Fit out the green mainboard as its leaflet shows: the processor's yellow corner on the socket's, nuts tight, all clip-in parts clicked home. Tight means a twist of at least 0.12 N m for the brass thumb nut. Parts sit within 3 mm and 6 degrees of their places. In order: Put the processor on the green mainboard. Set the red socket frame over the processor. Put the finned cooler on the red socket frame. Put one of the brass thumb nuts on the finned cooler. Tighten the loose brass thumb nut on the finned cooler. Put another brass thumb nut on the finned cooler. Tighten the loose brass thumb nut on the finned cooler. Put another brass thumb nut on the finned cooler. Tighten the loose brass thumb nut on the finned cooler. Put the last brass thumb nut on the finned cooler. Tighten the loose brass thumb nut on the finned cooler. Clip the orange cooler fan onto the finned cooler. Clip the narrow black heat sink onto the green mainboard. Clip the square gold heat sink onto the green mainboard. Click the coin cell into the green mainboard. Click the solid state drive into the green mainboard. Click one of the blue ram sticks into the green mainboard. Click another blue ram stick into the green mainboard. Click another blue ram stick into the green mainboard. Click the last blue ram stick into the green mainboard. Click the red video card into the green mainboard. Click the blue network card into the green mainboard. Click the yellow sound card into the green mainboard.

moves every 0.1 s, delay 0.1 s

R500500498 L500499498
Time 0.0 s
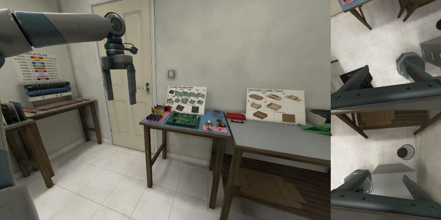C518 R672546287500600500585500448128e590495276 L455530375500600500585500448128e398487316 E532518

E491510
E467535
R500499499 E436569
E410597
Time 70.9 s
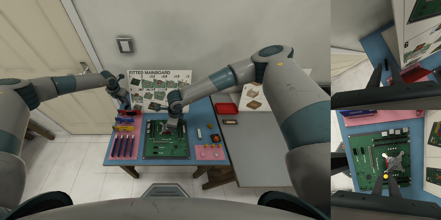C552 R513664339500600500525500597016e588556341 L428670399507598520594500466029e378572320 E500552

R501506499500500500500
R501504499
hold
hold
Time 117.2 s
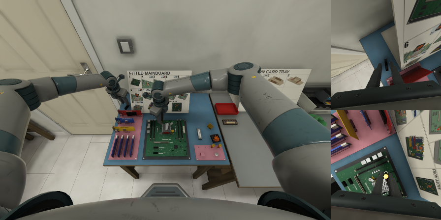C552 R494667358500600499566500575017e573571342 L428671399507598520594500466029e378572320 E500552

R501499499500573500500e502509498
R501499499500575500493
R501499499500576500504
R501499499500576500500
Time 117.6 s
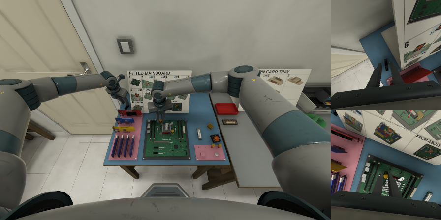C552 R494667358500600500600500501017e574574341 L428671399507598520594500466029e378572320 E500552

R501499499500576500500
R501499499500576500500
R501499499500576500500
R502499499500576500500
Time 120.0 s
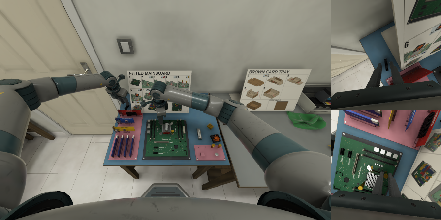C552 R494667358501600500482500598017e574606329 L428671399507598520594500466029e378572320 E500552

hold
R501499499500476500510
R501499499500453500508
R501498499500433500500
R501499499500427500500
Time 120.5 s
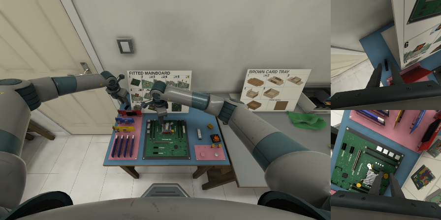C552 R494667358501600500463500593025e574604330 L428671399507598520594500466029e378572320 E500552

R501498499500425500500
R501499499500424500500
R501499499500424501500
R501499499499424501500
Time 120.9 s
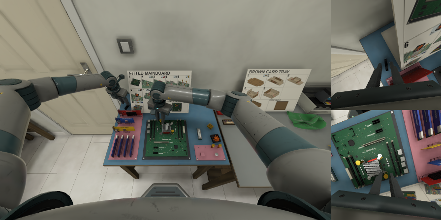C552 R494667358501600501403501524025e576595334 L428671399507598520594500466029e378572320 E500552

R501499499499424500500
R501498499500424500500
R501498499500424500500
R501499498500424500500
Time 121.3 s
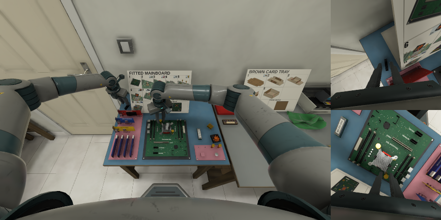C552 R494667358500600500413500451025e576590336 L428671399507598520594500466029e378572320 E500552

R501499499500424500500
R501499499500424501500
R501499499499424500500
R501499499499424500500
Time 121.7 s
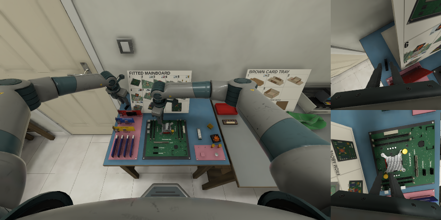C552 R494667358500600501480501402025e576584338 L428671399507598520594500466029e378572320 E500552

R501498499500424500500
R501499499500424500500
R501498499500424500500
R501499499500424500500
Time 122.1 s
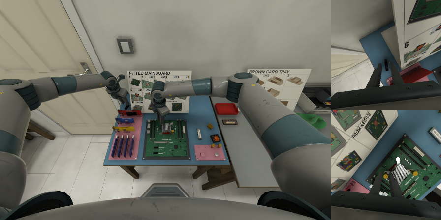C552 R494667358500600500570500428025e575578340 L428671399507598520594500466029e378572320 E500552

R501499499500424500500
R501499499500424500500
R501499498500424500500
R501498499500424500500
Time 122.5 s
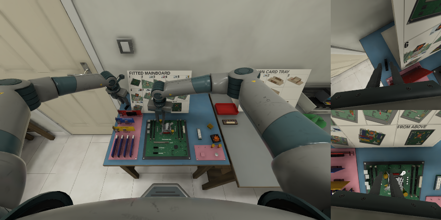C552 R494667358500600500600500506025e574574341 L428671399507598520594500466029e378572320 E500552

R501499499500424500500
R501499499500428500500
R501499499500448500500
hold
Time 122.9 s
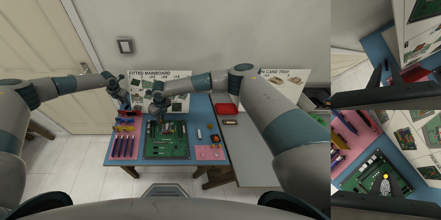C552 R494667358500600500569500572025e573571342 L428671399507598520594500466029e378572320 E500552

R501499499500489500500
hold
hold
hold
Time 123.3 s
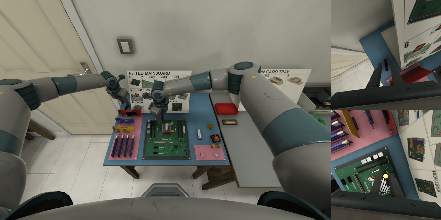C552 R494667358500600500549500587025e573570342 L428671399507598520594500466029e378572320 E500552

hold
R501499499500524500487
R501499499500548500500
R501499499500567500500
R501499499500574500500e502509498
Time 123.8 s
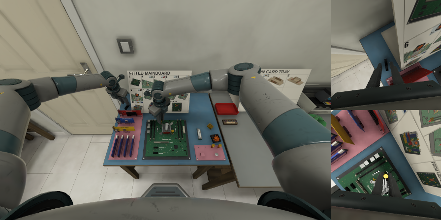C552 R494667358500600500573500569017e573571342 L428671399507598520594500466029e378572320 E500552

R501499499500575500493
R501499499500576500504
R501499499500576500500
R501499499500576500500
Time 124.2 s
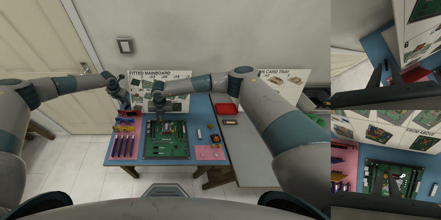C552 R494667358500600500600500491017e574574341 L428671399507598520594500466029e378572320 E500552

R501499499500576500500
R501499499500576500500
R502499499500576500500
R502499499500576500500
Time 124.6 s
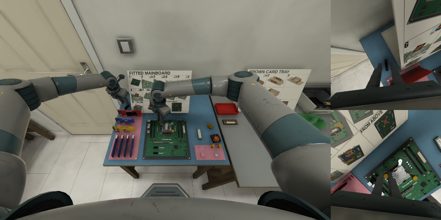C552 R494667358500600500549500413017e575579340 L428671399507598520594500466029e378572320 E500552

R502499499500576500500
R502499499500576500500
R502499499500576500500
R502499499500576500500
